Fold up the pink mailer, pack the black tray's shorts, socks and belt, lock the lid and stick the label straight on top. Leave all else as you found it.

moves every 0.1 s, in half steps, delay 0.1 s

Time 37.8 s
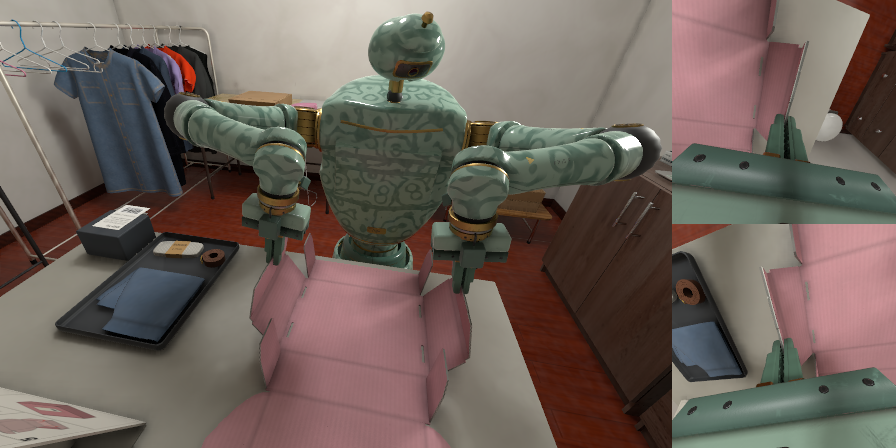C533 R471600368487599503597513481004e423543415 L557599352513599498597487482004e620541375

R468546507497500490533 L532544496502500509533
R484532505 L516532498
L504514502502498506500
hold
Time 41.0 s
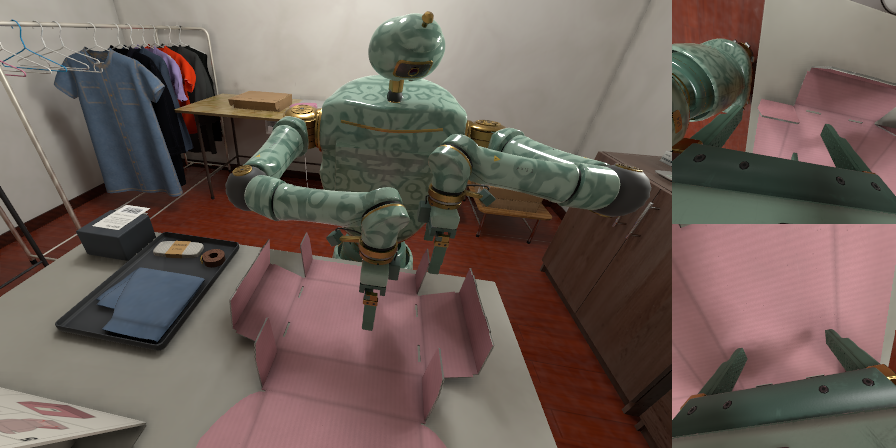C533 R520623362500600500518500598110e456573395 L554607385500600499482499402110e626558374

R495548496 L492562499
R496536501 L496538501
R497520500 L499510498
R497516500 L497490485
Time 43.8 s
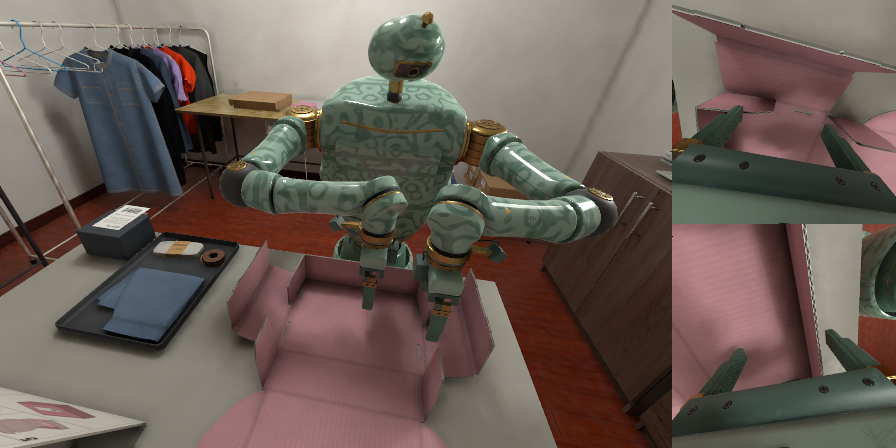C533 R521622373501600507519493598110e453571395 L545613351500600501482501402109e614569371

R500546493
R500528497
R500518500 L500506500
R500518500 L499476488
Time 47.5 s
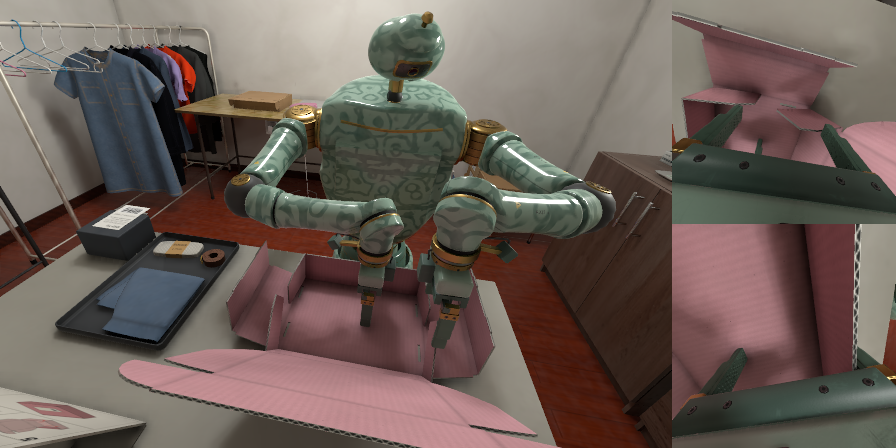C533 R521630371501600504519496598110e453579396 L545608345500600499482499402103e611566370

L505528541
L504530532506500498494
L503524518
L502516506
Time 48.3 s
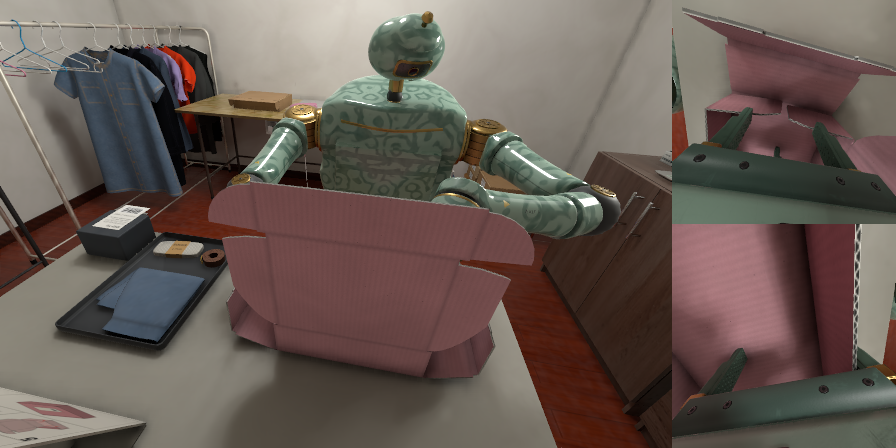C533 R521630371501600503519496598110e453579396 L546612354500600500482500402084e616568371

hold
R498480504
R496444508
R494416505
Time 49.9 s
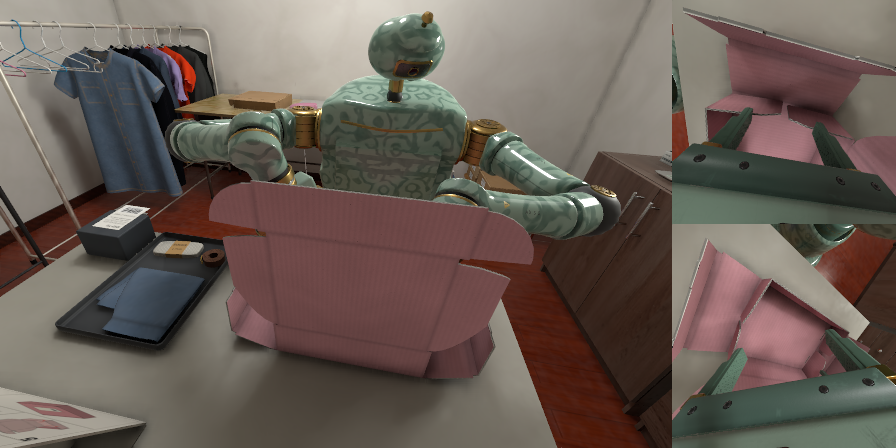C533 R486590371539592508579462548110e419556416 L546612354500600500482500402084e616568371

R412504492516562481500
R412510492515562479500
R417512492515558479500
R438512493512544486500
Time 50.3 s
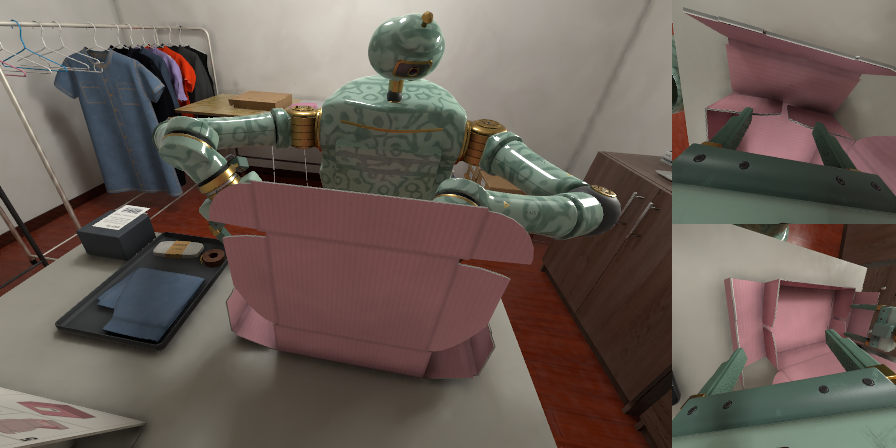C533 R467591370554584496584446505110e408559433 L546612354500600500482500402084e616568371

R461508494507528492500
R479506495504516495500 L500520497504500499500
R488504497502508496500
R496504498502504499500
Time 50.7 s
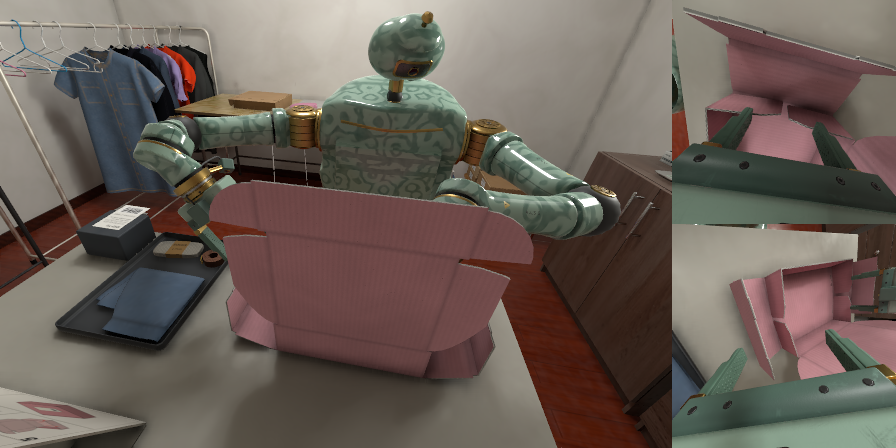C533 R460592370558581489579441486110e404561442 L546612354500600501482501402084e616568371

R499502498
hold
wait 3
R501502494
hold
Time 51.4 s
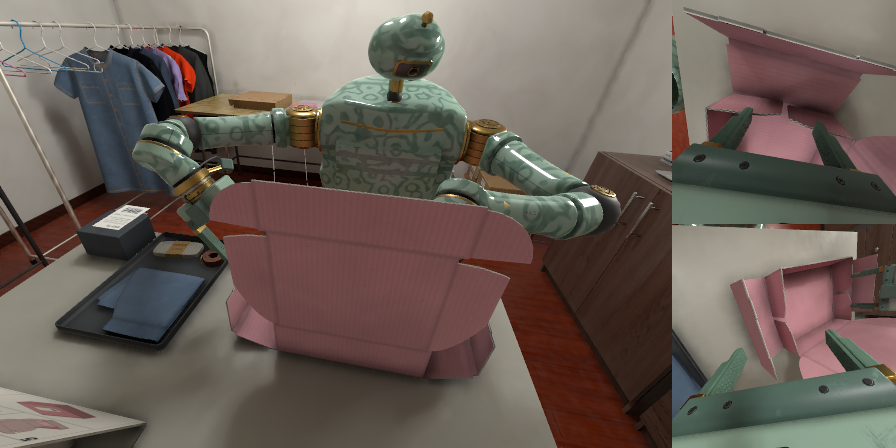C533 R459592370558581489579441485110e404561443 L546612354500600501482501402084e616568371

hold
R500502497
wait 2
R494538492500500497500
R489574486499500496500
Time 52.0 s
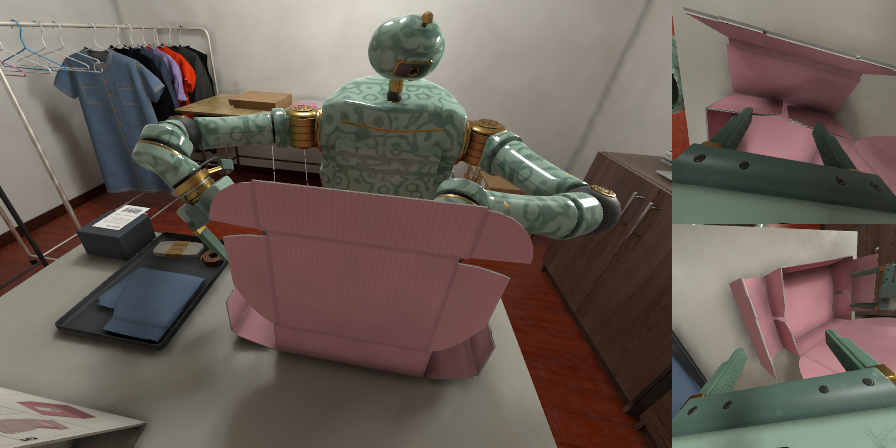C533 R459593369558581489579441485110e404561442 L546612354500600501482501402084e616568371

R494590485498500494500
R508588487498500494500
R521588492498500494500
R531580492499500496500
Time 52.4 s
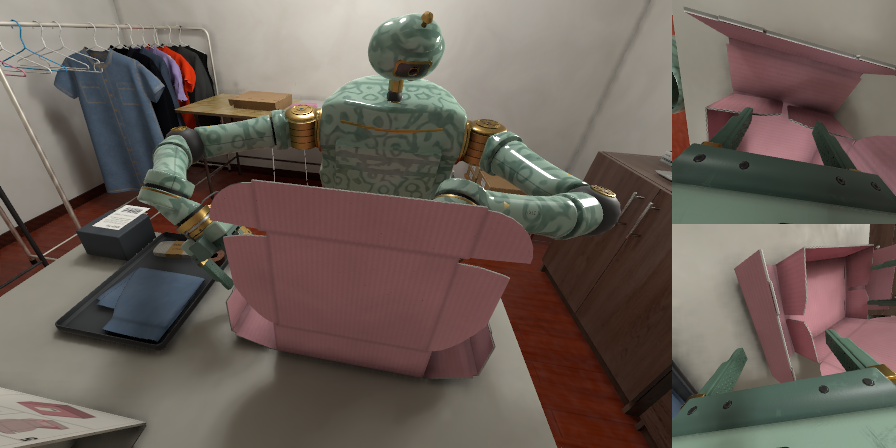C533 R459611367562578488576437486110e404568442 L546612354500600501482501402084e616568371

R549550489500500497500
R561516488
R550482490
R534458492501502504500
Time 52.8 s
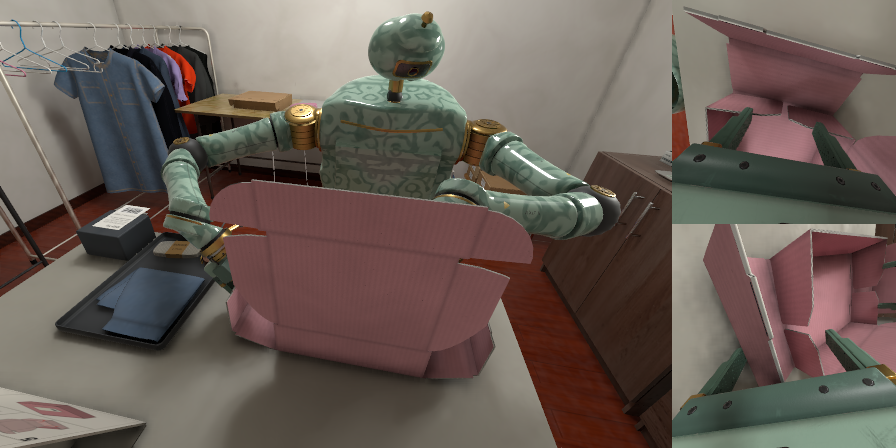C533 R470620365563577489575436486110e407574438 L546612354500600501482501402084e616568371

R536454491501502504500
R547460490500500503500
R549468489500498497500
R544474490500498490500
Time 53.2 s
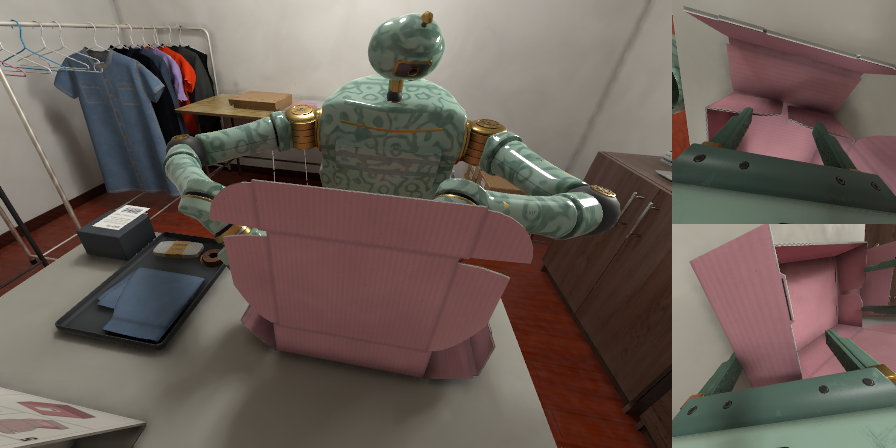C533 R478611364561578488577438486110e408570433 L546612354500600501482501402084e616568371

R537482493498500487500
R530490493496500488500
R512498496498500487500
R498506497498500487488
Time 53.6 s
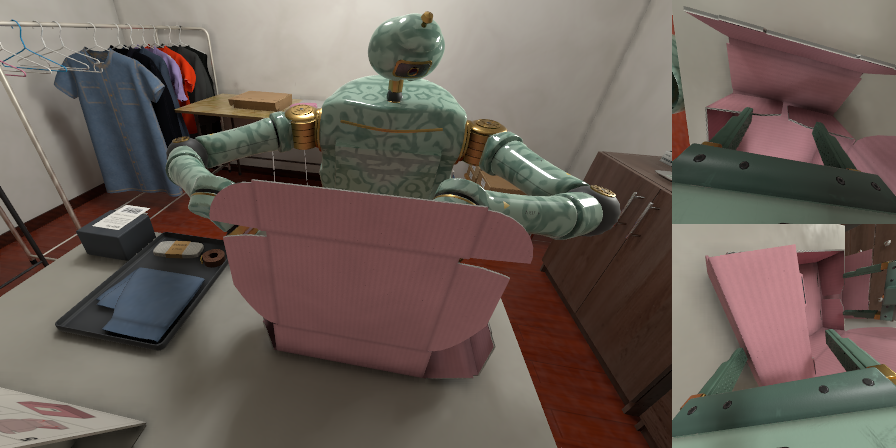C533 R485607362567573487572432487110e410571430 L546612354500600501482501402084e616568371

R492512499
R494514499501500502480
R497518500505500516500
R502520499506500528488
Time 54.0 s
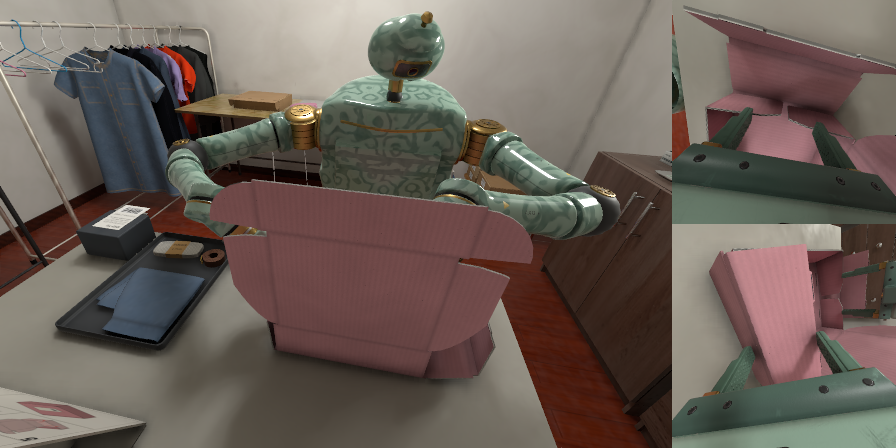C533 R483609363569571487570429487087e409573432 L546612354500600501482501402084e616568371

R503520498507500532500
R503516498507500532500
R505514496507500532500e521468465
R505516496505500534495
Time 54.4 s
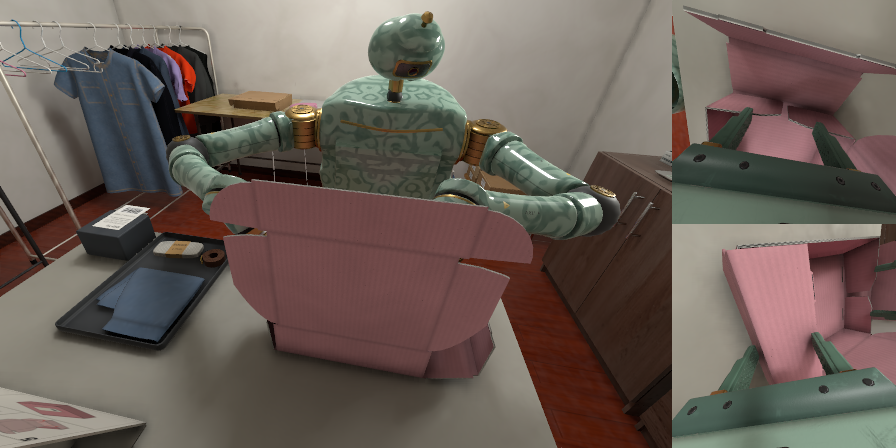C533 R483613363550586491585449484075e412569426 L546612354500600501482501402084e616568371

R505522496505500534500
R503528498506500535496
R499532498503500535500
R496534498497500532491
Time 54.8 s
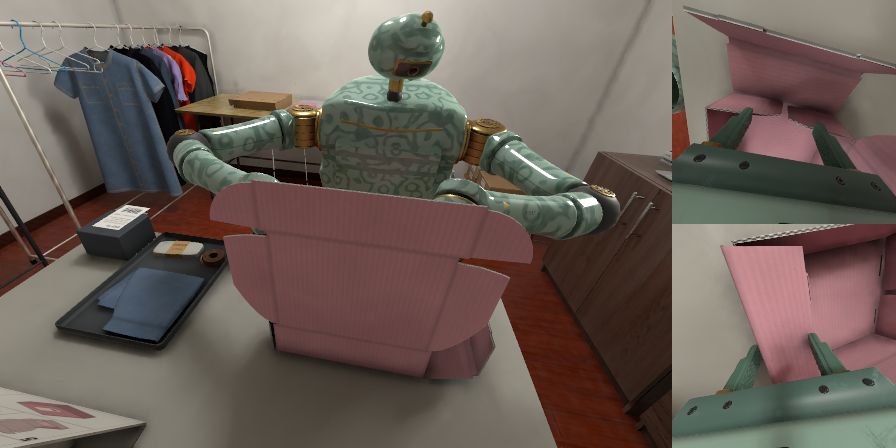C533 R484617363527596495595473482066e418563418 L546612354500600501482501402084e616568371

R493532498487502527500
R493530498479502523491
R494526499475502523500
R497522500471504524495
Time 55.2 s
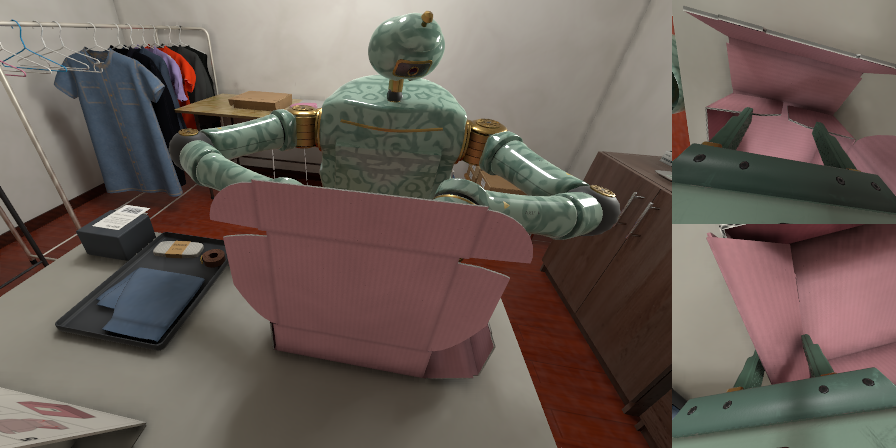C533 R483622362509599486598489483049e421561414 L546612354500600501482501402084e616568371

R494520499470504520500
R496518501472502513496
R487512502482502506500
R480506503494500502490
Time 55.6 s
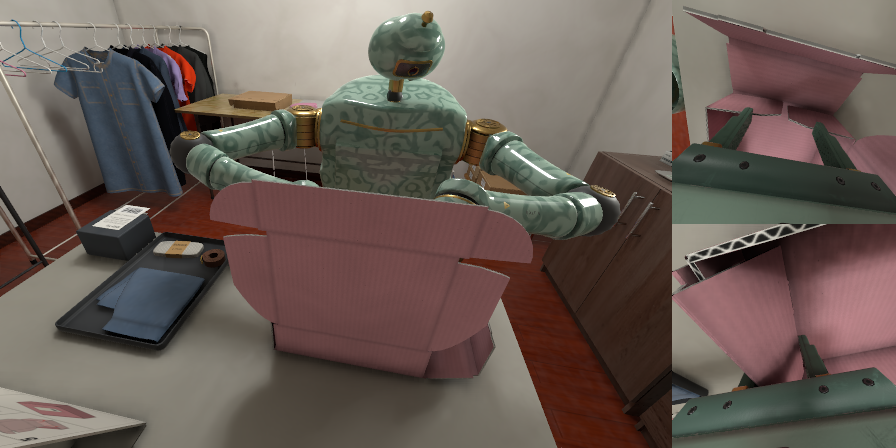C533 R482626363493593464598500482041e422562414 L546612354500600501482501402084e616568371

R480512500500500500481
R487520499500500500489
R492524499 L503520498
R494528499502500499490
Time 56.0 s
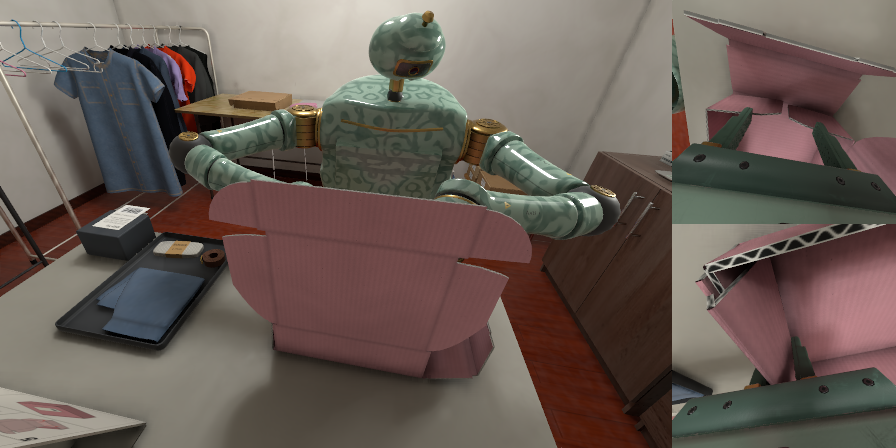C533 R479627363493593463598500481022e420564416 L546612354500600501482501402085e616568371

R494526499
R499528498
R499530498
R499534498498498497495
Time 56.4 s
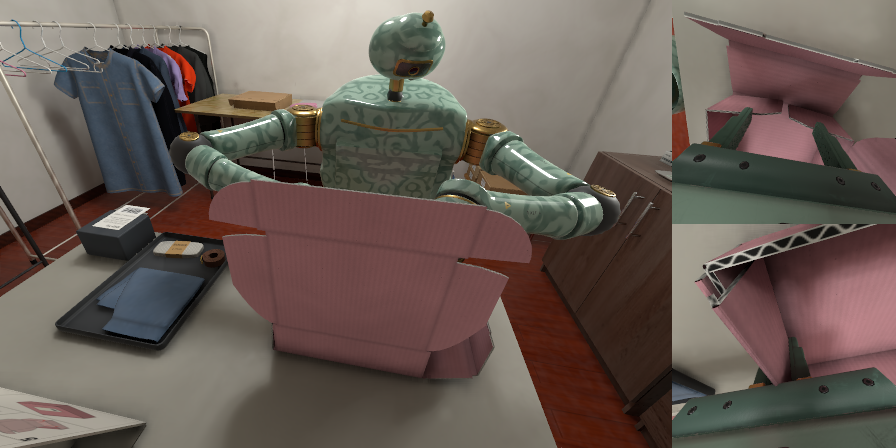C533 R478628364491593464598501480015e420564416 L546612354500600501482501402085e616568371

R499534498
R500534497498496494500
R500534497
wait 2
R499518498498496494510
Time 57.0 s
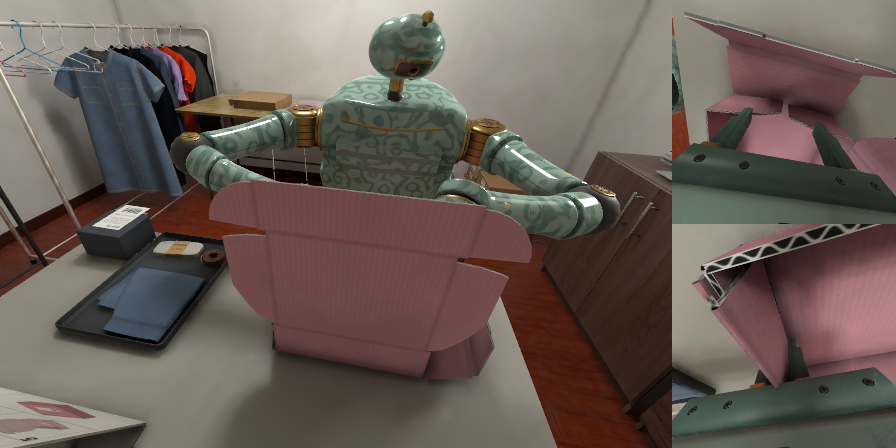C533 R478628364490593464598503480013e420564415 L546612354500600501482501402085e615568371

R498506497498496494507
R498512497
R496522495496498498492
R496528498
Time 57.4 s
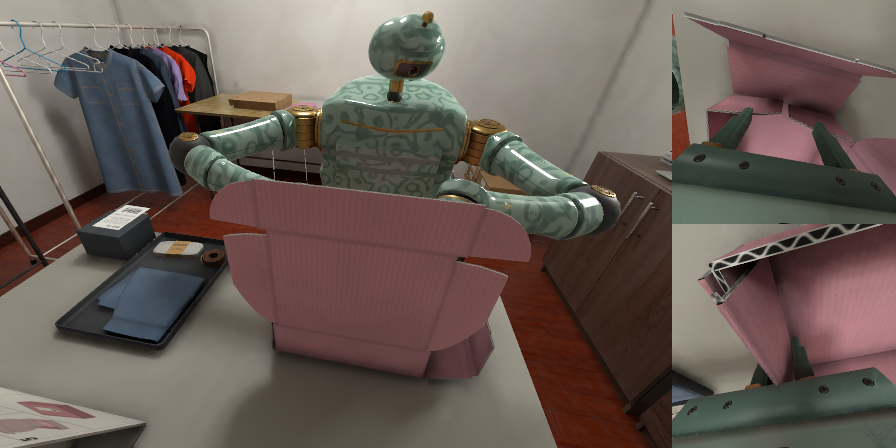C533 R478628364493593465598501481015e420564416 L546613354500600501482501402084e616568371

R496532498496498498500
R498534497
R498536497
hold
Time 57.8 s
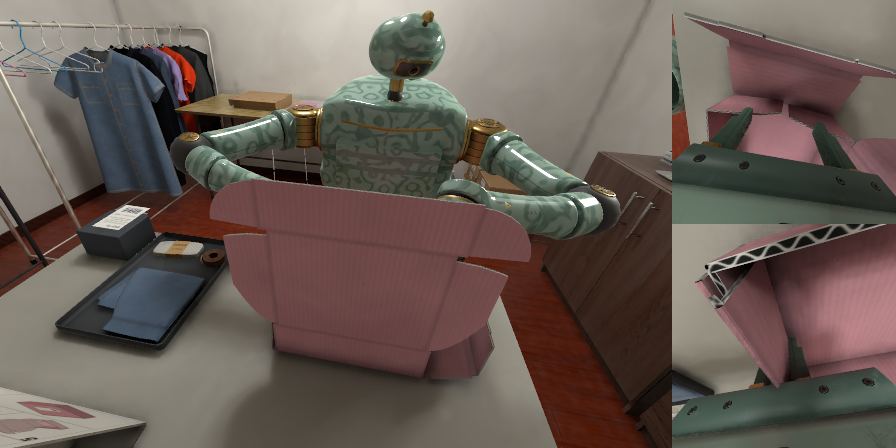C533 R478628364492593465598502481014e420564416 L546613354500600501482501402084e616568371

R498536497
hold
hold
R498530497494498499507
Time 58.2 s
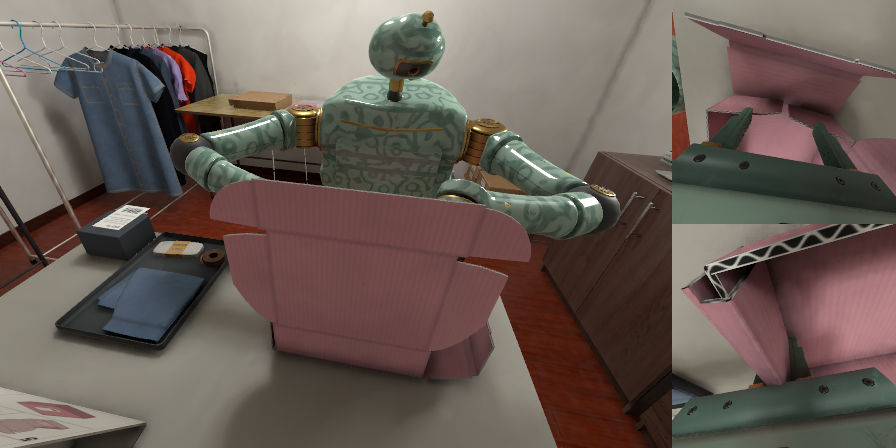C533 R478629364493593465598500481015e420565416 L546613354500600501482501402085e615568371

hold
hold
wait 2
R496516498496500501510
R495508496496500501505
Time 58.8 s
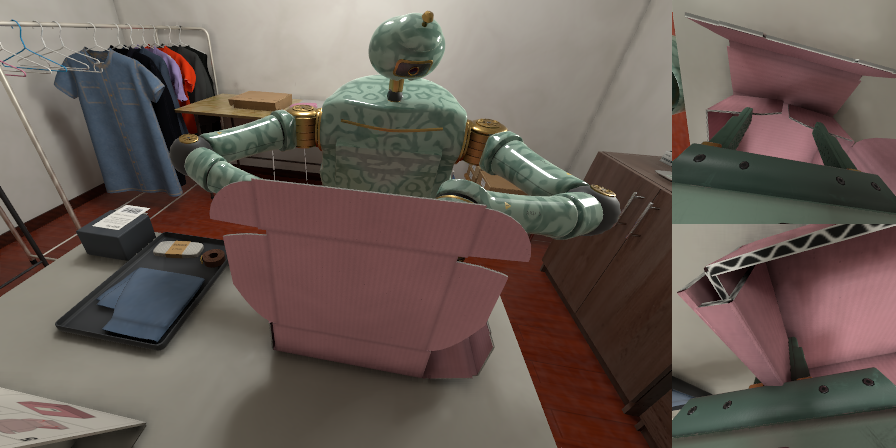C533 R478629364493593465598500481015e419565417 L546613354500600501482501402085e616568371

R495510496
R495516496496498501500
R496512498
R496506498498498501490
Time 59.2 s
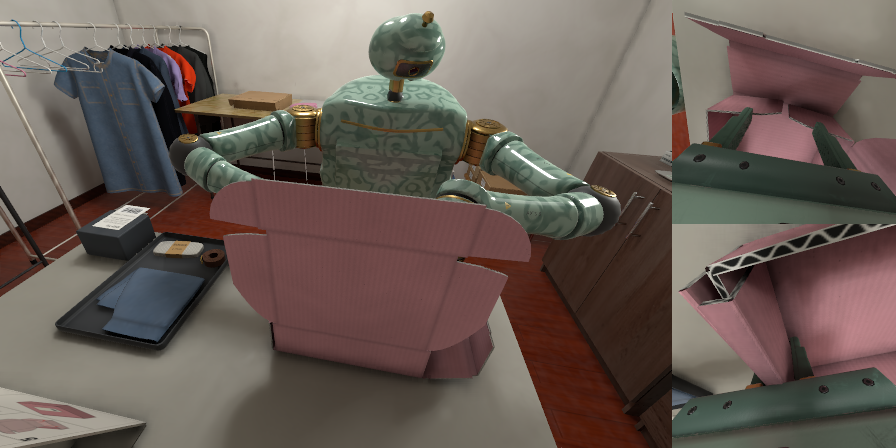C533 R478629364493593464598500481020e419565417 L546613354500600501482501402084e616568371

R496504498
R498504497
R498504497497500500500
R498504497497500500496
hold
R498504497497500500507
R496510498
R496518498
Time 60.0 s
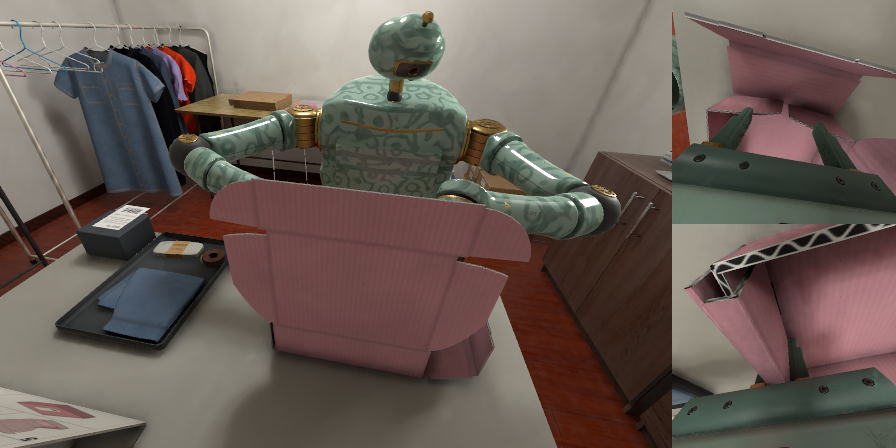C533 R478629364493593464598500481013e419565417 L546613354500600501482501402084e616568371

R496524498
R496530498
R496530498
hold
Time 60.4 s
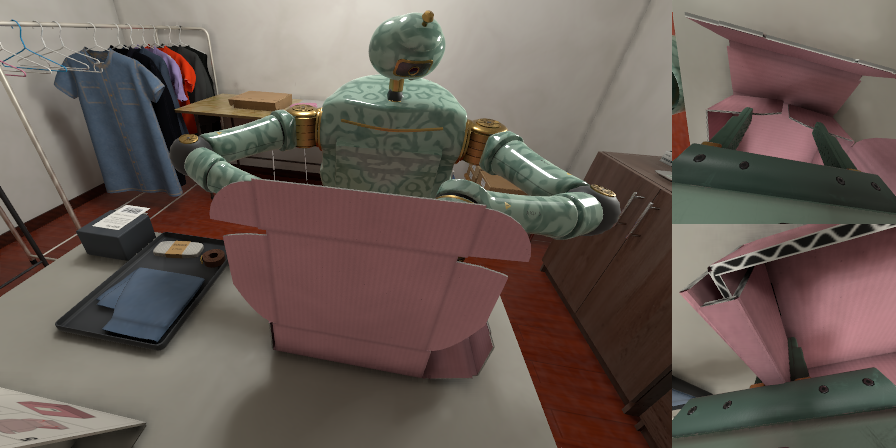C533 R478629364493593464598500481013e419565417 L546613354500600501482501402085e616568371

hold
R498516497 L498500497
R500506497 L496482498502498499500
R500504497 L495464496504492502500
L497452500506482505524
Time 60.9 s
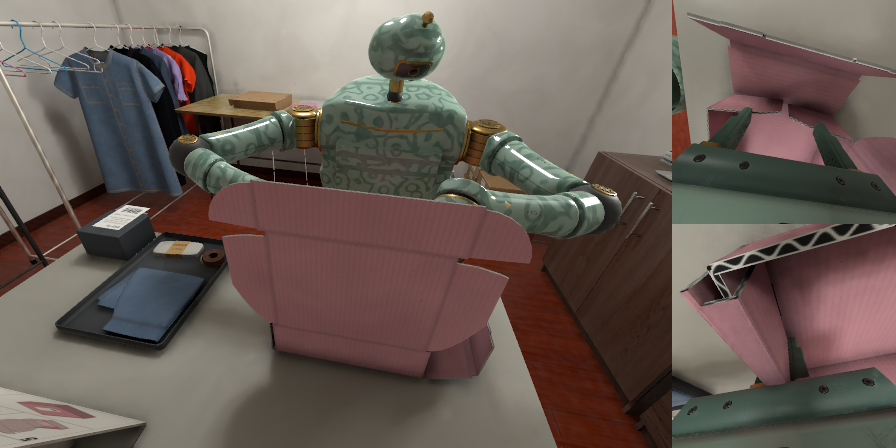C533 R478630364493593465598500481013e419565417 L546611353500600502482502402086e615566371

R500504497 L500452500513464511500
L503454498519448513500e519478506
L508456497522440516500
L510458497522440516500
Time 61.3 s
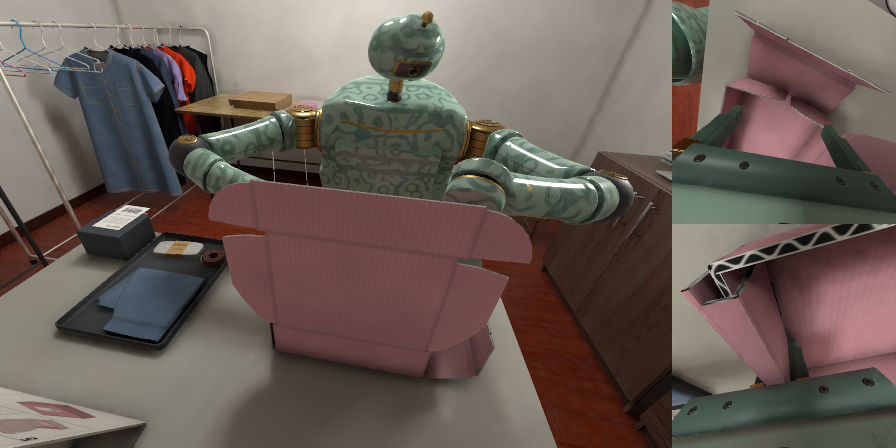C533 R478629364494593464598500481013e419565417 L546601353493599510506511401110e617560371

L518458497522440516500
L523462498522440516500
L531470495522440516500
L535478494522440516500
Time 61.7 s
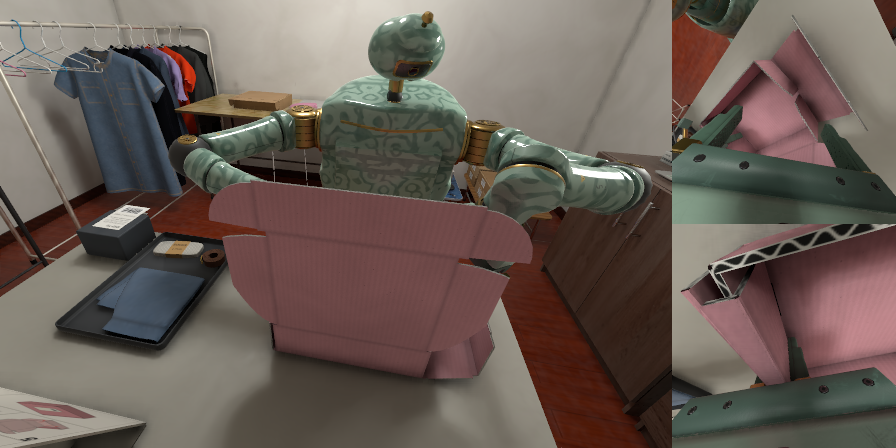C533 R478629364494593464598500481013e419565417 L549592353475595519546529416110e626556375

L542490494522438516500
L545500494522438516500
L544510492522440516500
L541514492521444515500
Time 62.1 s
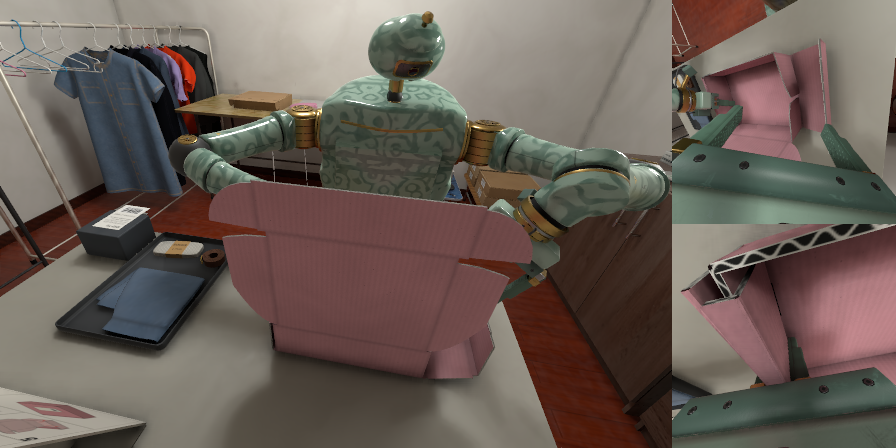C533 R478629364494593464598500481013e419565417 L557589351458589518570545445110e640558382

L531514495517458513500
L520508497510472507500
L510504500505484504500
L506502501504492502500
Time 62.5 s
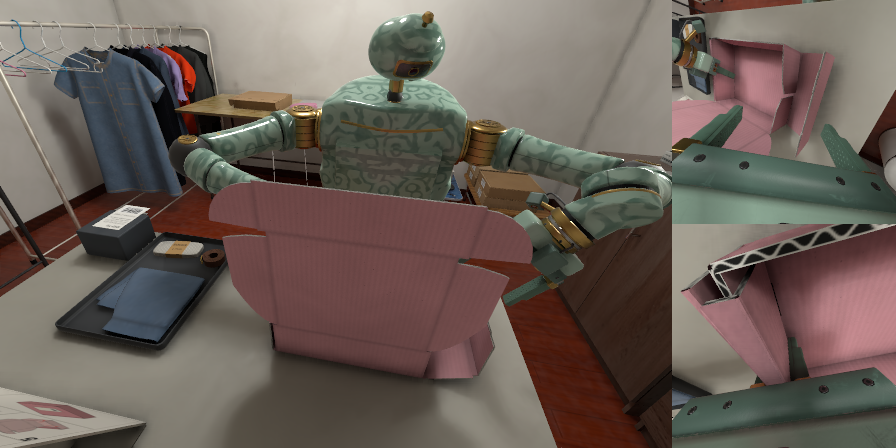C533 R478629364493593464598500481013e419565417 L564592350443582511579558481110e650561390

hold
hold
hold
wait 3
L500500503
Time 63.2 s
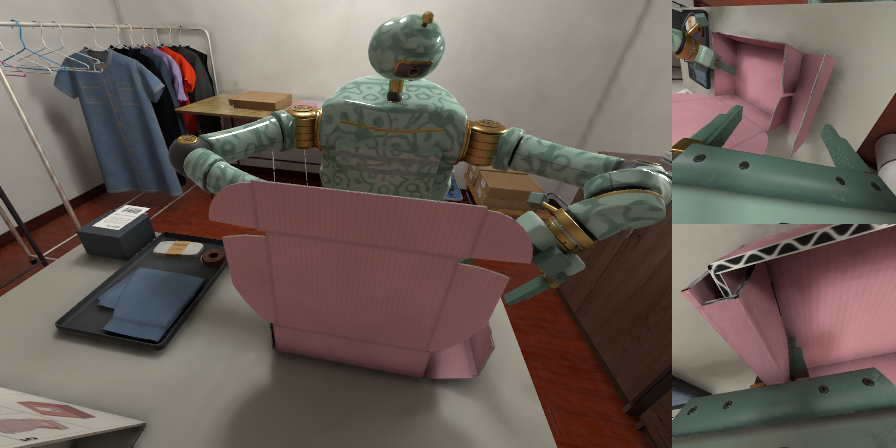C533 R478629364494593464598500481013e419565417 L565592350442581511579559485110e651561391

hold
hold
hold
L504536492500498503500
L505570484501498504500
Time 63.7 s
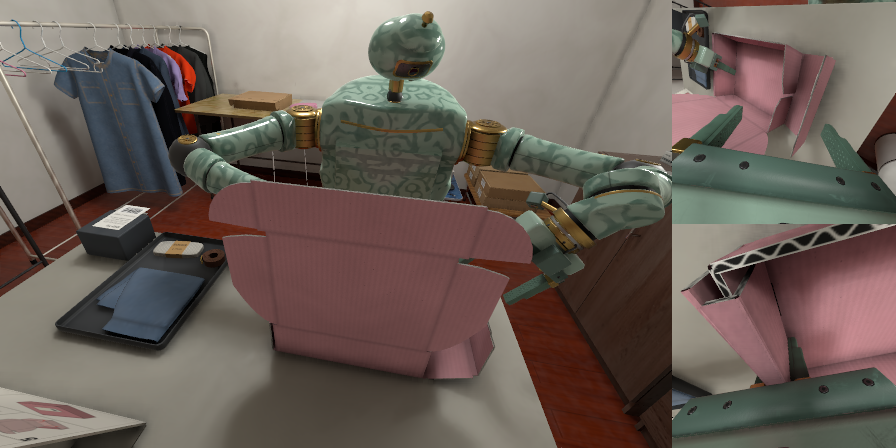C533 R478629364494593464598500481013e419565417 L565592350442581511579559485110e651561391

L499588486502500506500
L487586492500500507500
L477586499499500506500
L469578505499500506500
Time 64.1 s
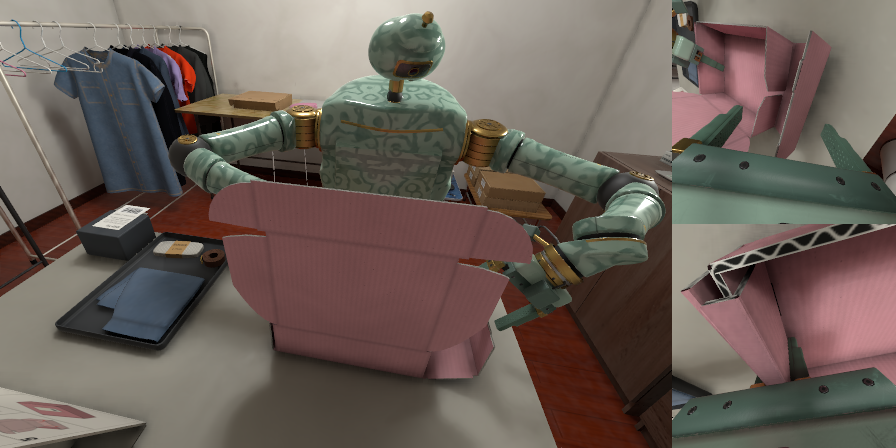C533 R478629364493593464598500481013e419565417 L564608347439578511577562486110e651569391

L452548508
L438514511
L447480509500500497500
L465458506499500496500
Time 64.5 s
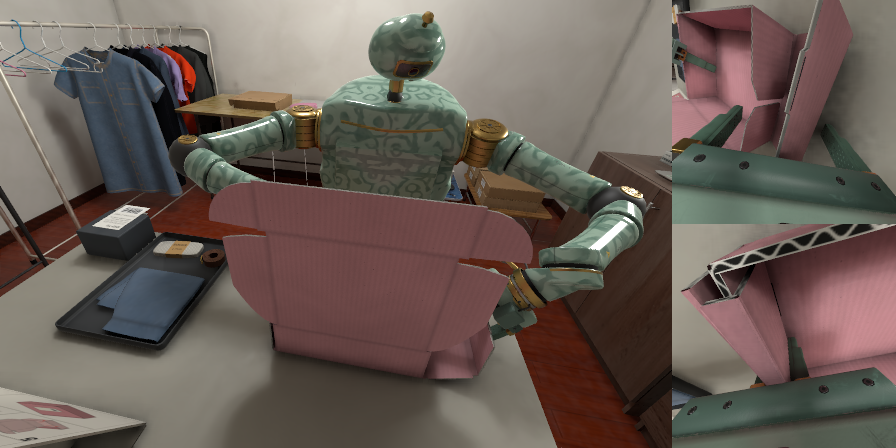C533 R478629364493593464598500481013e419565417 L555619349437576511575564486110e646575388

L465452506499500496500
L456458508
L452466508500500503500
L456472508500498510500
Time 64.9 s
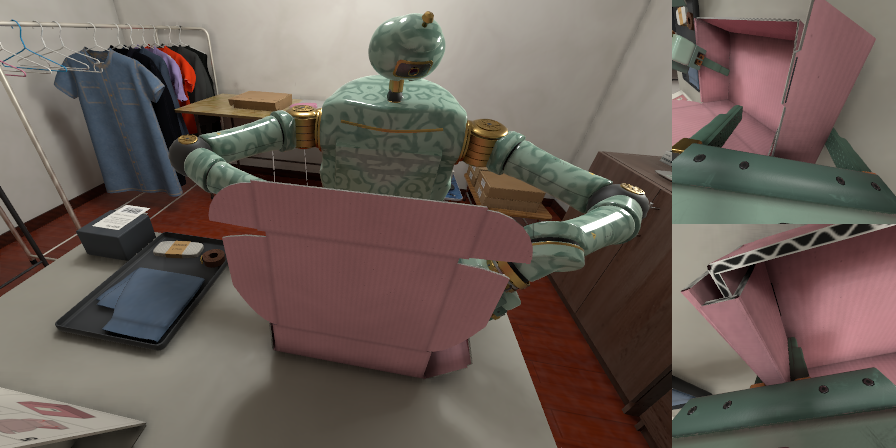C533 R478629364493593464598500481013e419565417 L547611351439578511577562486110e641571384

L463480507502500513500
L471490504504500512500
L487498502502500513500
L502504499502500513488
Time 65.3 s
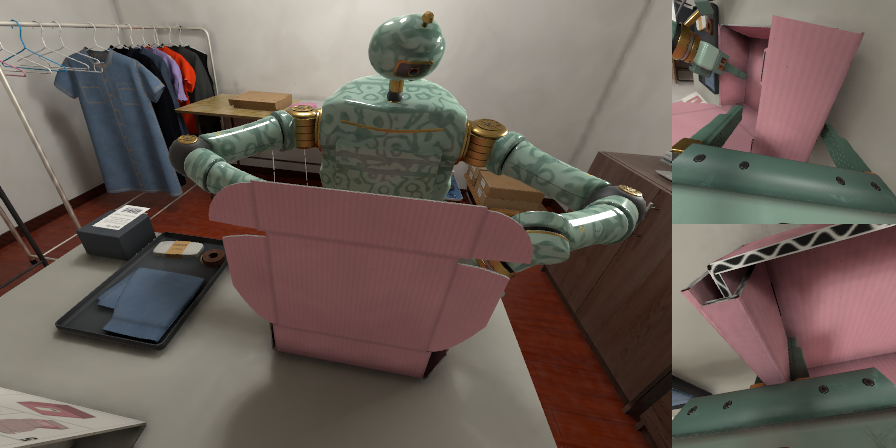C533 R478629364493593464598500481013e419565417 L540606352435575512573567486110e638572382

L509508498500500507500
L506512498499500498488e504496502
L503516500498500484500
L498518501495500474490
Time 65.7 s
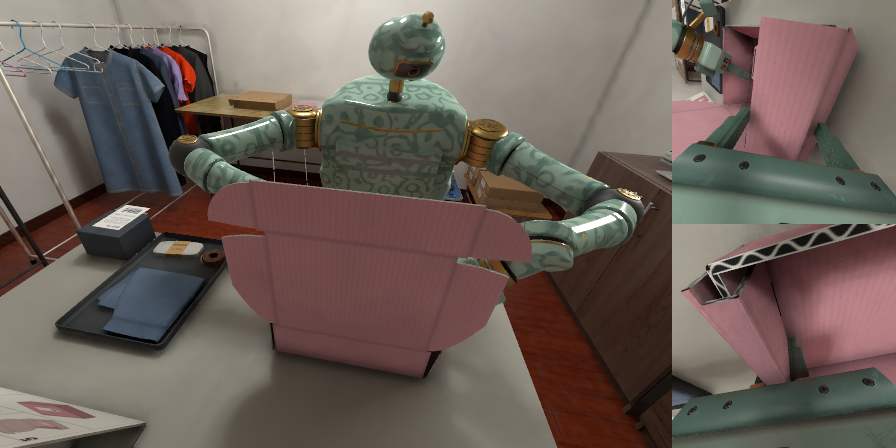C533 R478629364493593464598500481013e419565417 L540608352431571512570570487089e640573383

L496518501496500468490
L492516503496500468490
L490516503496500471490
L488516504496500471490
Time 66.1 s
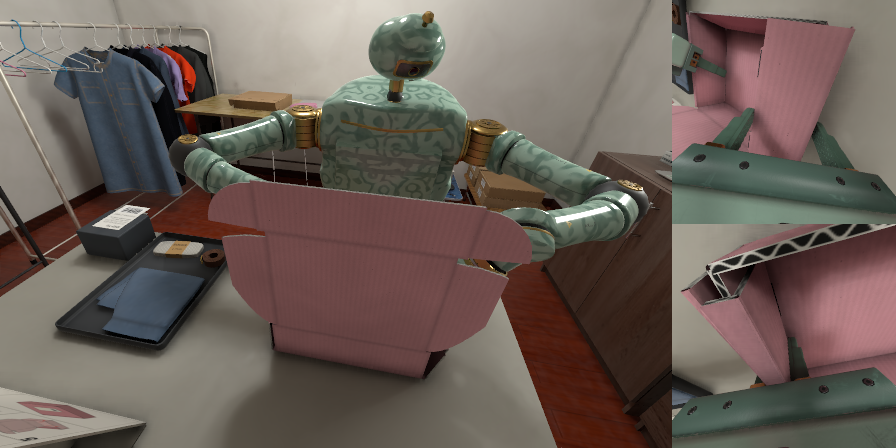C533 R478629364493593464598500481013e419565417 L541611351449586509584552485079e634567378

L490522503495500469500
L491530504495500469490
L494534502491500472500
L497534502488500477490
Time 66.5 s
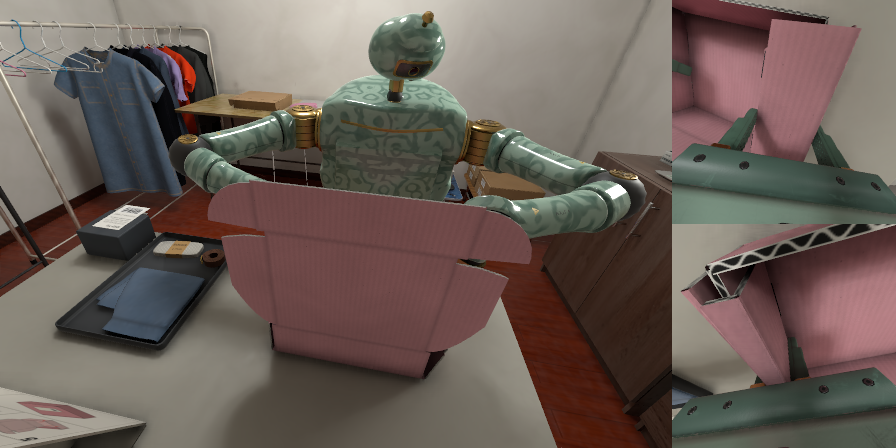C533 R478629364493593464598500481013e419565417 L540615351473596504595528483071e624560373

L501534502480498483490
L504532499473498487487
L509530498468498487500
L509532498465496486490
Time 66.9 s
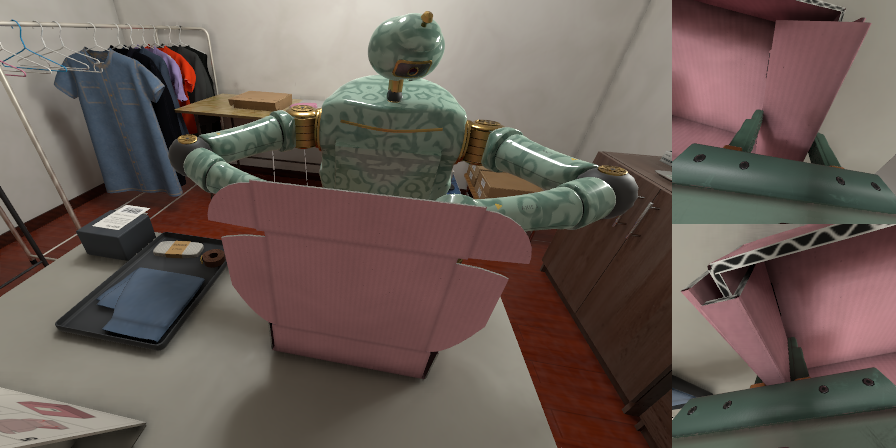C533 R478629364493593464598500481013e419565417 L540620352487599490598511481053e618558372

L506520498464496492500
L506512498468498497496
L516508498479500498500
L523504498492500499482
